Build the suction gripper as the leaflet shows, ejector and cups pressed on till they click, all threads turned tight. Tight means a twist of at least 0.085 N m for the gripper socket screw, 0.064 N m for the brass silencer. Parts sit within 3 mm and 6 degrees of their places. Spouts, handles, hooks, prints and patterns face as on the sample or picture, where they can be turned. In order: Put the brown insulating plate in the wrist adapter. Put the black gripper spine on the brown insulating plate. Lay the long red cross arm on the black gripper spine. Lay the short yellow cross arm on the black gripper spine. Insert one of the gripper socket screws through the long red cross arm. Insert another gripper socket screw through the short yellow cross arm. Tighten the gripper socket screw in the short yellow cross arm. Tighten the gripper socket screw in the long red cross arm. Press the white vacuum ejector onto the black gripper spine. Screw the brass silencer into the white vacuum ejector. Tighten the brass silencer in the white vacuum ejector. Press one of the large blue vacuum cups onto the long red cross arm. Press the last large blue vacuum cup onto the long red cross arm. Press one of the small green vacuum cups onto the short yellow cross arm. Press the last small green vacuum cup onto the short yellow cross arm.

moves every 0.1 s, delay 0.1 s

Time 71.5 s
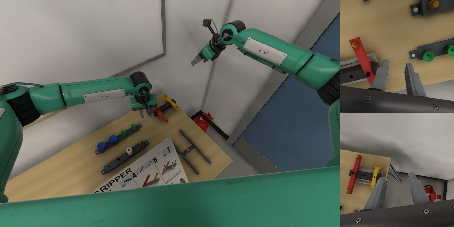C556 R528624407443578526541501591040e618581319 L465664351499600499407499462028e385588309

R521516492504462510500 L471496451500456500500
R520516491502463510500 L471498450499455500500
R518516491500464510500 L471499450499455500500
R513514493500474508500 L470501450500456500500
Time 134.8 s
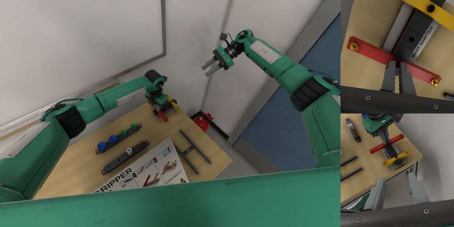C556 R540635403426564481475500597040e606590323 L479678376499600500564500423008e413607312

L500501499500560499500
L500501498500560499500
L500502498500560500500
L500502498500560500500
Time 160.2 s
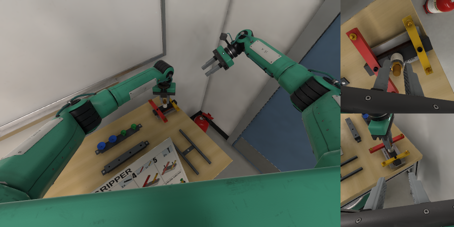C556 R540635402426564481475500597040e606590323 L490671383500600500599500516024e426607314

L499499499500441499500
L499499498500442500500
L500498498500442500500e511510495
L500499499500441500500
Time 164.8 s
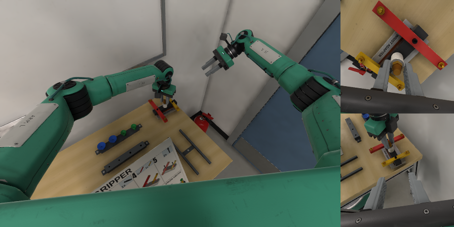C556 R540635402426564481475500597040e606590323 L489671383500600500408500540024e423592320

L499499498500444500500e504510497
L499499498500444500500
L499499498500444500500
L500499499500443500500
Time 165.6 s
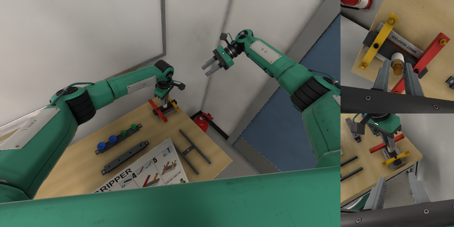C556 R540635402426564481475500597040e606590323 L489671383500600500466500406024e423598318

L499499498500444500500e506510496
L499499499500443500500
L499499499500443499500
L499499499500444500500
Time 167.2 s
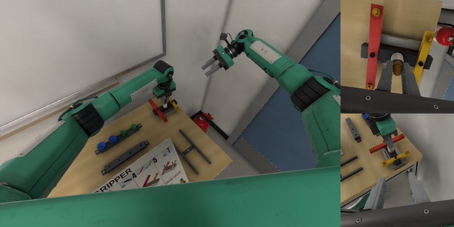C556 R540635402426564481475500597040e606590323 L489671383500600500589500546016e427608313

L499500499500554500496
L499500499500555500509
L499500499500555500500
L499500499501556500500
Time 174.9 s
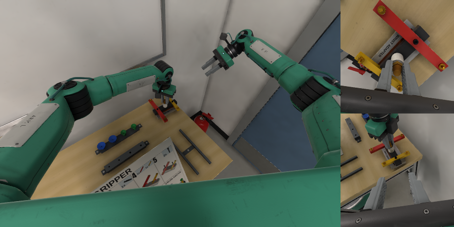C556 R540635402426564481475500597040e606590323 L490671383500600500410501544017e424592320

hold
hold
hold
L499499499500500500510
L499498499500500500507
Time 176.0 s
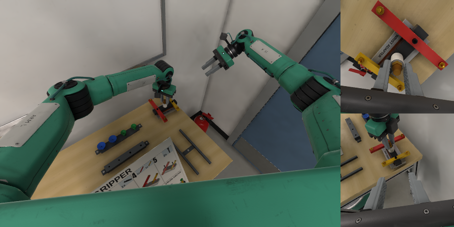C556 R540635402426564481475500597040e606590323 L490671383500600500411500545024e424592320

R487510495 L499485498
R476519492500502500500 L497479497
R467527490501503499500 L493478494500498500532
R461533487501504499500 L482481486499490500500
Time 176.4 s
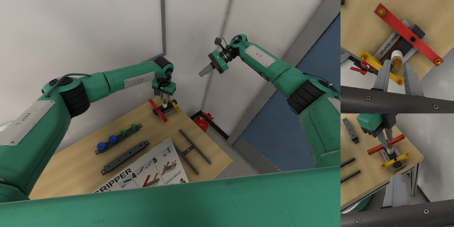C556 R529645399426565483478500597000e604595322 L488663382500600500409500542047e420588321

R458535487500504500500 L471487476497480501500
R456536487500504500500 L462492469495468501500e460506488
R457536487500504500500 L459496465493460500500
R461535488501504500500 L457499463492456500500
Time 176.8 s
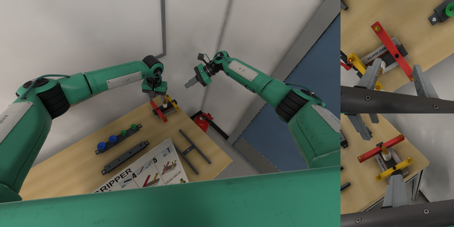C556 R513659395425564486483500598000e598604321 L475660371500600494400500503056e403590316

R467534489501503500500 L458500464492455499500
R478527493500502500500 L459501464493455498500
R488518496 L459502464494455497500
R496508498 L459503465494455495500
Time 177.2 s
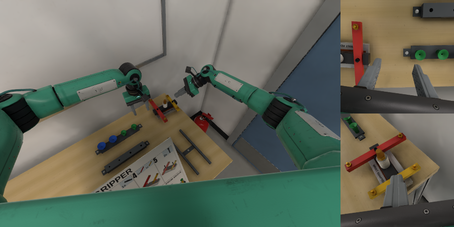C556 R503671392424564489485500599000e591610320 L457661356510599487420500440056e381593303

L460503466494456494500
L461504467495456494500
L461504468497455494500
L460505468498455494500
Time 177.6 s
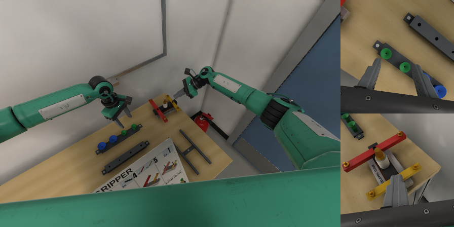C556 R503672392424564489486500599000e591610320 L440663342526596493473501404056e360595281

L460506469499456493500
L460507470500456493500
L460507471501457493500
L462508473502463494500
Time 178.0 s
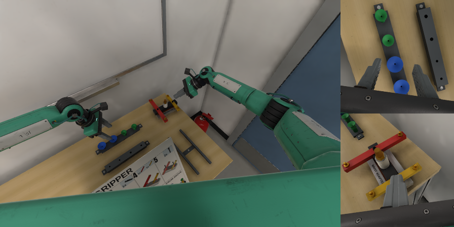C556 R504672392424564489486500599000e591610320 L423666330533593514537500407056e345590255

L467510476502471496500
L478511483501483498500
L488510490500493499500
L496506496500498500500
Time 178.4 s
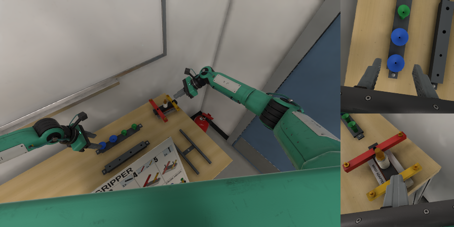C555 R504672393424564489486500599000e591610321 L412670323532591525562500421056e340585242

hold
L501499499
hold
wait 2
L502499500
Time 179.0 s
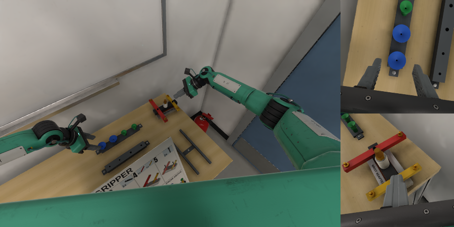C556 R503672392424564489486500599000e591610321 L412671322532592525562500421056e340585241

L503499500
R501499499
hold
R501499499
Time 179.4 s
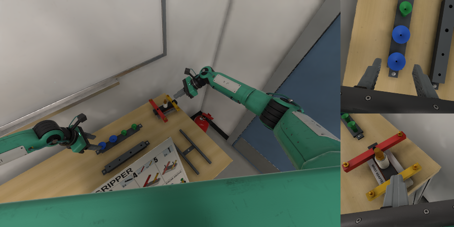C556 R504672392424564489486500599000e591610321 L412671323532592525562500421056e340586242

hold
R501502499 L502501499
R501507499 L503506500
R501511498500501500500 L505513502
R501510498 L506519503
R501509499 L506521502
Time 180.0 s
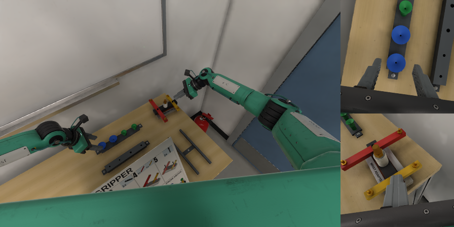C556 R504676392424565489486500599000e589612320 L414676324532592525562500421056e342589244

R501508499 L503518501
R501508499 L501513500
R501507499 L500509499
R501506498 L501506499e501502505
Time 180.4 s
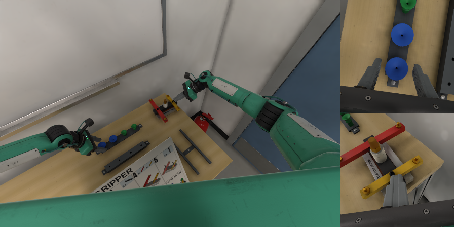C555 R504678393424564490486500599000e587613320 L414682324532592525562500421056e343593245

R501507498
hold
R501507499500500499500 L501499500
L501499500500500500472
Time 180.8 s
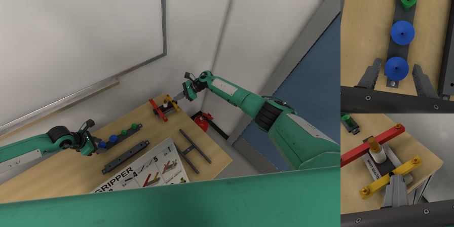C555 R503678393423564490487500599000e587613321 L415683324532592525562500421056e343592247

hold
R502507497
hold
hold
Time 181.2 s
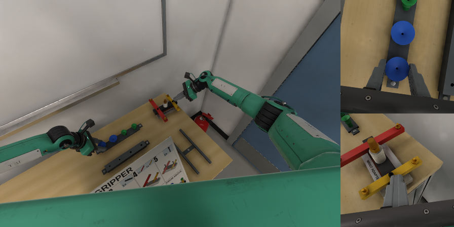C555 R503678393423563490487500599000e587613321 L415683325532591525562500421038e343592247

hold
R501508498
R501511498
R502512497
hold
R503513497
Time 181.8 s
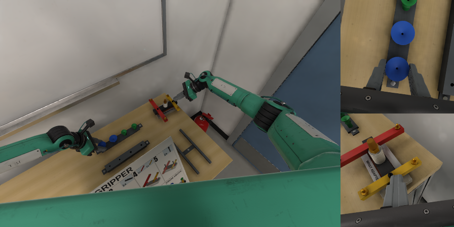C555 R503678394423563490487499599000e587614321 L415683325532591525562500421038e343592247

hold
hold
L501493500
R502516496 L502486500
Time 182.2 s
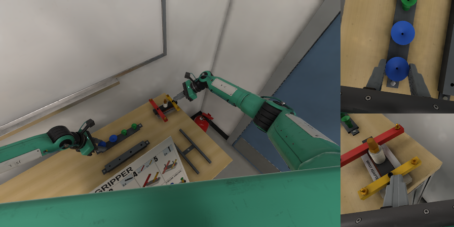C555 R503678394423563490487499599000e586614321 L415683325532591525562500421038e343592247

R502518496 L508477502
R503520496 L515471506499498500500
R503521496 L528472512499495500500
R504523496 L539477517500493500500
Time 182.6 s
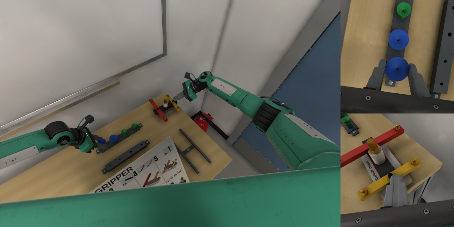C555 R503678395422562490487499599000e585614322 L419673327531592525564500423038e344592250

R503525496 L546482520500492500500
L547486521500492500500
R503526495 L548490521500492501500e526525537
L548492521500491501500e529523538
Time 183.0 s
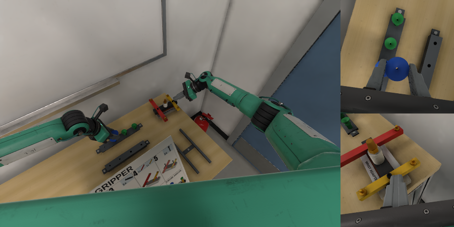C555 R503678395421561491487498599000e584614322 L437666335528591529572500431038e353602265

L548494521500491500500e533523537
L549495520500492500500e536523536
L549496520500492500500e539522535
L548497521500492500500e542520534
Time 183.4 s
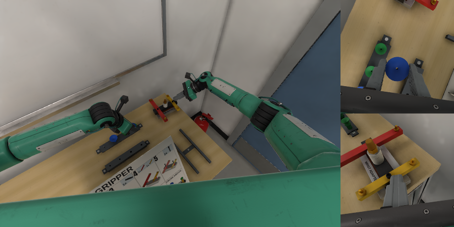C555 R503679396421561491487498599000e584614322 L458664343524592532580500440038e368612280

L548499521500492500500e544518532
L548501520500492500500e545516530
L545504519500493500500
L539506517500494500500
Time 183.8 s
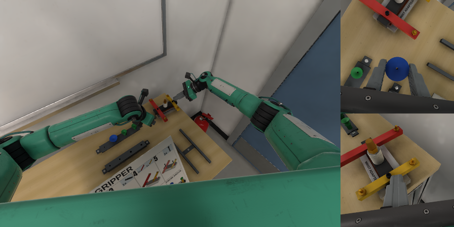C555 R503678396421561491487498599000e584614322 L478664352520592535587500451038e386618293

L526508511
L515508506501498500500
L506506503
L501502502500500500500
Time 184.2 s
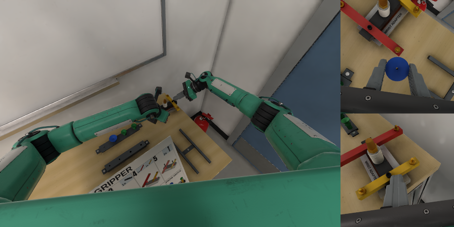C555 R503678395421561491487498599000e584614322 L488667356518591536589500455038e394621296

hold
hold
hold
hold
L500501502
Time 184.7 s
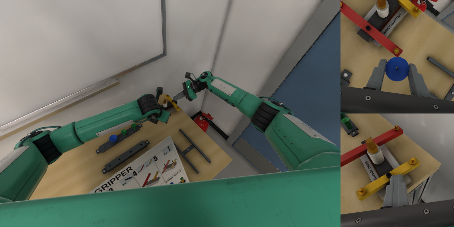C555 R503678395421561491487498599000e584614322 L487667356518592536589500455038e394621296

L499502503
L499501503
hold
hold
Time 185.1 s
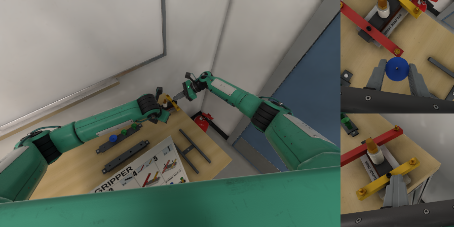C555 R503678395421561491487498599000e584614322 L487667356518592536589500455038e394621296

L501501502
L502503506
L505504511499500499500
L507505515
L508506517
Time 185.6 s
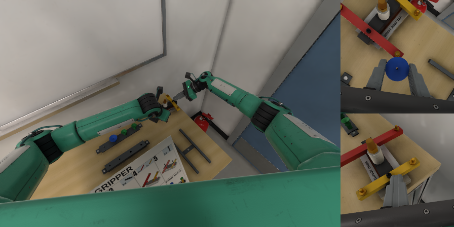C555 R503678395421561491487498599000e584614322 L489668360519592535589499455038e397621298

L506505514
L504503508
hold
L500501501499500500500
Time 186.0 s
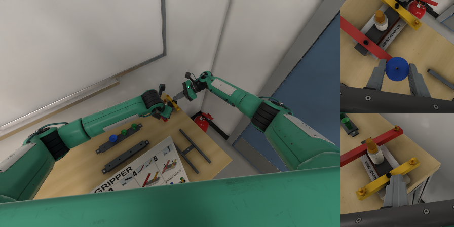C555 R503678395421561491487498599000e584614322 L491670363519592535589499455038e399621299

hold
hold
hold
L500501502500500499500
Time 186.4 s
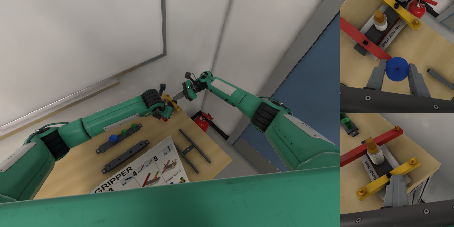C555 R503678395421561491487498599000e584614322 L491670363519592535589499455038e400621299

L500502502501500499500
L499503501
L500505501
L500506501
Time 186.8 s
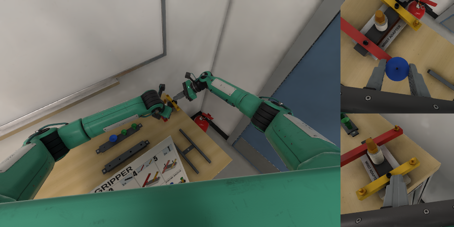C555 R503678395421561491487498599000e584614322 L490671364520591536589498455038e399621298

L501506501
L500505501
L500507501
hold
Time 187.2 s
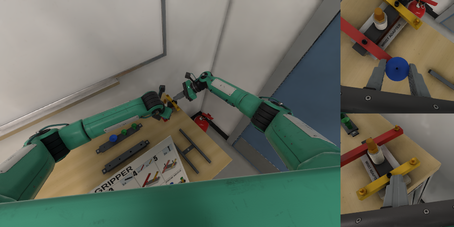C555 R503678395421561491487498599000e584614322 L491673363520591535589498455038e399622298

hold
L500508502
L500514501
L500517501
L499520502
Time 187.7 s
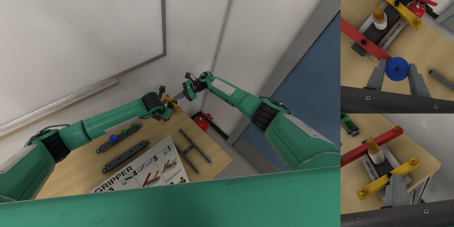C555 R503678396421561491487498599000e584615323 L491673364520591537589499455038e400623298

L499519502
R502527497
hold
R503528497
hold
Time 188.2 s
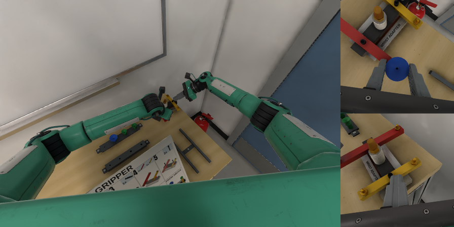C555 R503678396421561491487498599000e584615323 L491673365520590538589499455038e400623299

L499518502
L499512502
L499506502
L499502502
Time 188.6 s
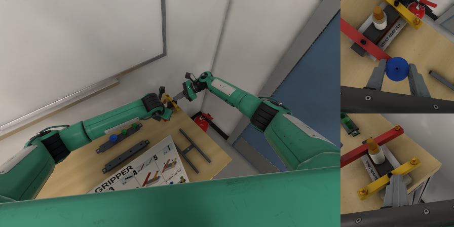C555 R503678396421561491487498599000e584614323 L491673364520591537589498455038e399623298

L499499502
L499499502
R502527493
hold
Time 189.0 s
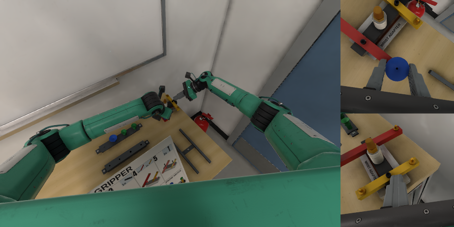C555 R503678396421561491487498599000e584614322 L491673363520591535589498455038e399622298

hold
L499500502500500500514
hold
hold
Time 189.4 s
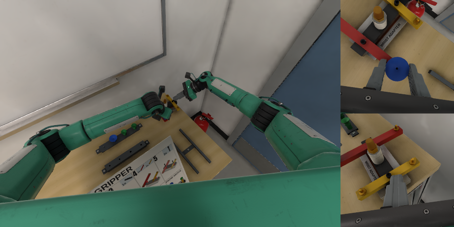C555 R503678395421561491487498599000e584614322 L490673364520591535589498455052e399622298

L501501501500500501500
hold
hold
hold
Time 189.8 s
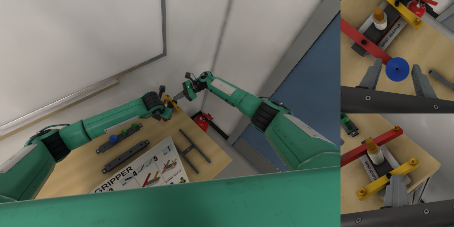C555 R503678395421561491487498599000e584614322 L491673364520591535589498455052e400622298

hold
L499494501
L499487500500500500504
L494482498
L487482495
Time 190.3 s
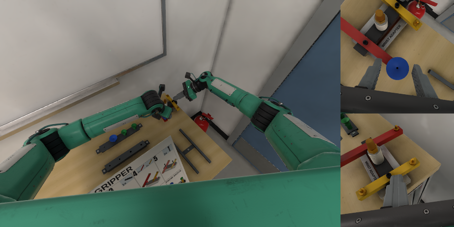C555 R503678395421561491487498599000e584614322 L490669363520591536589498455056e398620299

L473486489500499500500
L460491484500498500500
L452496480
L450499479500498500500
